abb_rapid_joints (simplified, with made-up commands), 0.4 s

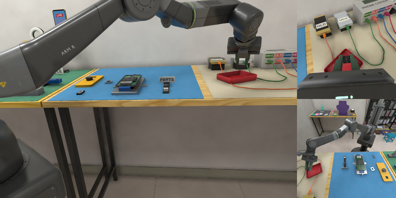R joints 22 74 13 28 59 137, 901 -296 939, 67 17 -72, 24 -97 -1, 23. Torso joints 417. Camera 23 -518 1100, 72 61 -35, 63 -78 -6
MoveAbsJ [21.5,74.0,12.8,28.3,58.7,137.0], v10, fine, tool0;
g_MoveTo 22.7;
Set_torso [417.0];

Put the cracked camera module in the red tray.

MoveAbsJ [21.5,74.4,13.2,28.6,57.7,136.5], v20, fine, tool0;
g_MoveTo 17.8;
